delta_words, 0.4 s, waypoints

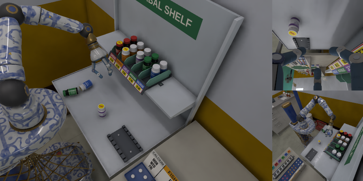R -125 761 778, 43 78 -45, 90 -35 26, 58, tips 0 -37 147, 32 19 147, -32 19 146. Base. Camera 1728, 4 76 65, 100 -5 0

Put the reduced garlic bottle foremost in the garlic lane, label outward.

R left 11 down 58 near 53 tipaway 4 cw 32 tipleft 4 open 1i500500500m500500500 B500500500
